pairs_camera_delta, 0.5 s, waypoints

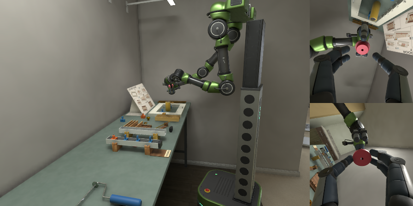R 141 -151 1597, -14 -23 -96, -13 -96 24, 36, tips 0 -27 145, 12 27 146, -12 26 146. L 136 -164 1549, 16 11 98, -98 17 14, 54, tips 0 36 145, 12 -35 147, -12 -35 146. Base. Camera 507, -4 -97 -23

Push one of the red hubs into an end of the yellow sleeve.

R: position x=-3 y=+15 z=+62 rotation rx=+25.4 ry=-2.4 rz=-1.3 grip=-15 thumb thumb_x=+0 thumb_y=+9 thumb_z=-2 index index_x=+0 index_y=-9 index_z=-2 middle middle_x=+0 middle_y=-7 middle_z=-2 | L: position x=-13 y=+6 z=-25 rotation rx=-4.8 ry=-2.6 rz=-0.7 grip=+24 thumb thumb_x=+0 thumb_y=+12 thumb_z=+0 index index_x=+0 index_y=-12 index_z=-1 middle middle_x=+0 middle_y=-12 middle_z=+0 | base forward=+0 left=+0 turn_left=+0.0
